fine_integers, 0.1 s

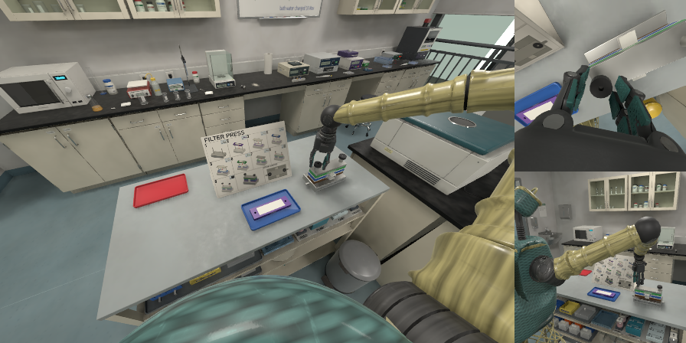R 658 -446 152, -1 -1 -100, -53 -85 1, 46. Base. Head -14 44. Camera 130 -19 687, 70 -17 -69, -24 -97 0
65765,-44625,15165,30104,-8692,-64,4630,0,0,0,-2411,7681

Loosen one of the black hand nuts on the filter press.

65764,-44803,15207,27326,-15369,-102,4629,9,0,-2,-2406,7681
